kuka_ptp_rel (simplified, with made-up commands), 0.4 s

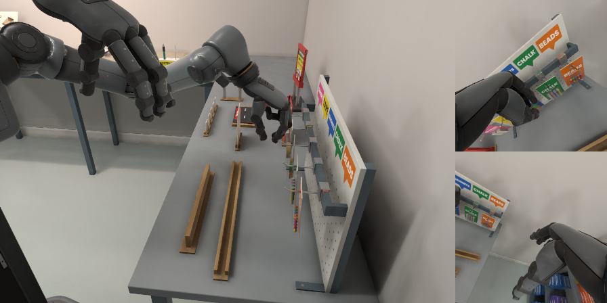R joints 96 42 -48 88 -112 102 -121, 539 23 487, 0 0 -100, 100 0 0, 96, tips 17 -13 122, 29 106 123, 6 107 125, -18 107 121. L joints 34 52 -15 101 38 -86 42, 654 356 283, 2 -1 -100, -96 -27 -2, 10, tips 17 -33 124, 25 -60 125, 6 -60 125, -13 -40 66. Torso joints 751. Base. Camera 809 -277 638, -32 78 -53, 92 39 1

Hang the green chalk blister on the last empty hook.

R: PTP_REL {A1 0.07, A2 -0.02, A3 0.01, A4 0.06, A5 0.02, A6 0.08, A7 0.08}
L: PTP_REL {A1 -0.94, A2 0.41, A3 0.63, A4 1.65, A5 0.05, A6 -1.60, A7 0.89}
L: GRIP(10.3)
